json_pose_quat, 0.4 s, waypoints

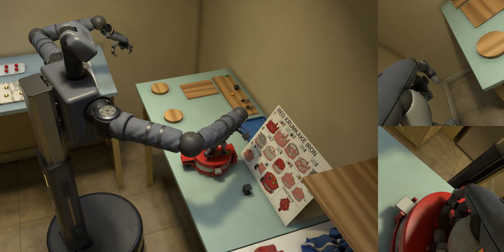R 463 -414 75, 0 0 -100, -98 21 0, 10, tips 17 29 106, 19 64 107, 6 44 72, -10 40 64, -21 39 58. L 452 402 184, 0 0 -100, -98 18 0, 42, tips 15 -7 118, 15 -86 120, 7 -43 74, -10 -40 66, -21 -39 59. Base. Camera -355 -1297 1295, 45 60 -66, 82 -58 4
{"right": {"position": [0.463, -0.414, 0.075], "rotation": [0.000, 0.627, -0.779, -0.002], "gripper": 0.010, "thumb": [0.017, 0.029, 0.106], "index": [0.019, 0.064, 0.107], "middle": [0.006, 0.044, 0.072], "ring": [-0.010, 0.040, 0.064], "little": [-0.021, 0.039, 0.058]}, "left": {"position": [0.452, 0.402, 0.184], "rotation": [0.001, -0.640, 0.769, 0.000], "gripper": 0.042, "thumb": [0.015, -0.007, 0.118], "index": [0.015, -0.086, 0.120], "middle": [0.007, -0.043, 0.074], "ring": [-0.010, -0.040, 0.066], "little": [-0.021, -0.039, 0.059]}, "base": [0.000, 0.000, 0.000]}

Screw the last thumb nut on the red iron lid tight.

{"right": {"position": [0.464, -0.415, 0.075], "rotation": [-0.001, 0.323, -0.947, 0.002], "gripper": 0.000, "thumb": [0.020, 0.055, 0.092], "index": [0.023, 0.039, 0.092], "middle": [0.006, 0.044, 0.068], "ring": [-0.010, 0.040, 0.060], "little": [-0.020, 0.040, 0.054]}, "left": {"ring": [-0.010, -0.040, 0.065]}}
